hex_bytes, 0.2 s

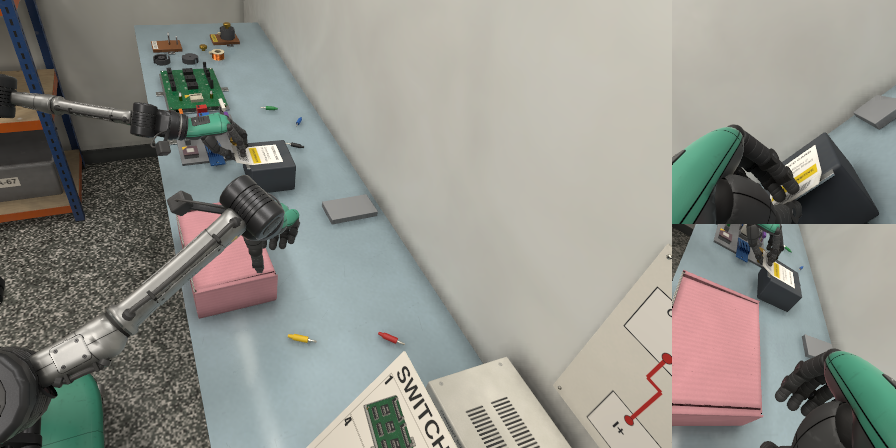R -62 577 553, 3 100 1, 10 -1 99, 39, tips 15 20 125, 21 74 125, 4 73 125, -13 75 122, -27 76 109. L -166 655 954, 55 82 19, -77 58 -26, 5, tips 15 -36 124, 21 -55 125, 4 -56 125, -13 -53 122, -28 -52 110. Base. Camera 742, 7 67 74, 99 -11 0

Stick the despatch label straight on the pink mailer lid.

80080080080080080098280080080080080080080080080080080080080080080080579076B826802800FFF8008008007F78137FE7FF81D7F67FD80D8007FF817800800800800
